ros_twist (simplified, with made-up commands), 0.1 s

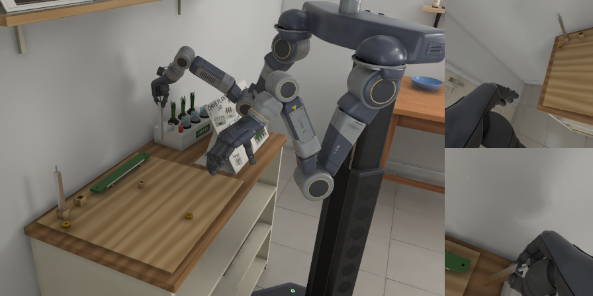R 458 -543 241, 0 0 -100, 54 -84 1, 4, tips 15 32 124, 16 58 125, 7 45 62, -10 42 56, -22 41 51. L 430 147 324, 0 0 -100, -100 0 0, 96, tips 15 12 123, 21 -106 124, 4 -106 125, -13 -107 122, -28 -104 102. Base. Camera 810 1001 835, -34 -83 -45, -93 36 5

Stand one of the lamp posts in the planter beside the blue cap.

right_twist: {linear: {x: -0.080, y: -0.034, z: 0.118}, angular: {x: 0.00, y: 0.03, z: 0.09}}
right_gripper: {position: 0.000}
right_thumb: {thumb_x: 0.000, thumb_y: 0.000, thumb_z: 0.000}
right_index: {index_x: 0.000, index_y: 0.000, index_z: 0.000}
right_middle: {middle_x: 0.000, middle_y: 0.000, middle_z: 0.000}
right_ring: {ring_x: 0.000, ring_y: 0.000, ring_z: 0.000}
right_little: {little_x: 0.000, little_y: 0.000, little_z: 0.000}
left_twist: {linear: {x: 0.000, y: 0.000, z: 0.000}, angular: {x: 0.00, y: 0.00, z: 0.00}}
left_gripper: {position: 0.096}
left_thumb: {thumb_x: 0.000, thumb_y: 0.000, thumb_z: 0.000}
left_index: {index_x: 0.000, index_y: 0.000, index_z: 0.000}
left_middle: {middle_x: 0.000, middle_y: 0.000, middle_z: 0.000}
left_ring: {ring_x: 0.000, ring_y: 0.000, ring_z: 0.000}
left_little: {little_x: 0.000, little_y: 0.000, little_z: 0.000}
cmd_vel: {linear: {x: 0.000, y: 0.000}, angular: {z: 0.00}}
